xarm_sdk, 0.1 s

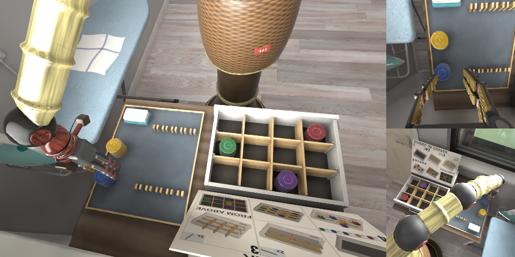R 498 -622 125, 0 1 -100, 39 92 1, 70. Camera 773 -332 728, -49 1 -87, 22 97 -11
arm.set_servo_cartesian([498.4, -622.3, 124.8, 179.3, -0.5, 157.0])
arm.set_gripper_position(453)

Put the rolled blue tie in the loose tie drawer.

arm.set_servo_cartesian([493.9, -647.1, 120.3, 179.8, -0.2, 156.9])
